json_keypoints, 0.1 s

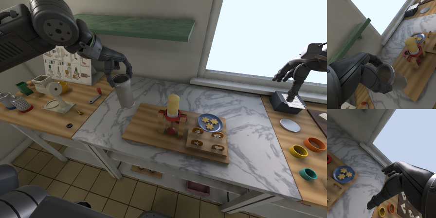R 508 -239 1139, 0 0 -100, 100 0 0, 81, tips 13 -10 103, 18 89 104, 3 90 105, -11 90 102, -24 88 86. L 450 249 1126, 0 0 -100, -93 36 0, 55, tips 13 -6 105, 20 -73 105, 5 -73 105, -9 -35 47, -18 -34 43. Base. Head 14 46. Camera 131 21 1359, 68 17 -72, 25 -97 0
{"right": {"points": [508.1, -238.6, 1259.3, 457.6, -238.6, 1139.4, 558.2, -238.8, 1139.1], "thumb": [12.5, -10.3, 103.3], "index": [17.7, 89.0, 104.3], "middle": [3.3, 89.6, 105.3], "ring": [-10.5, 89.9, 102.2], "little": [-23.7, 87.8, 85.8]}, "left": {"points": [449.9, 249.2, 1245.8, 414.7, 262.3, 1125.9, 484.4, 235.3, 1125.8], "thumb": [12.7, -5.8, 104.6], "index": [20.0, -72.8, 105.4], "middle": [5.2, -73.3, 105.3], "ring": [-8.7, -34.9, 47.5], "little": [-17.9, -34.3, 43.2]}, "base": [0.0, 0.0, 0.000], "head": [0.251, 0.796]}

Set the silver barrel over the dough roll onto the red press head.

{"right": {"points": [508.4, -238.5, 1259.3, 457.7, -238.6, 1139.4, 558.3, -238.8, 1139.1]}, "left": {"points": [459.4, 213.9, 1291.1, 429.4, 218.4, 1171.2, 488.6, 208.3, 1171.0], "thumb": [13.8, -28.2, 102.1], "index": [18.9, -61.3, 104.7], "middle": [5.2, -60.8, 103.2], "ring": [-8.9, -35.0, 47.2], "little": [-17.6, -34.3, 43.2]}, "base": [0.1, 0.0, 0.000]}
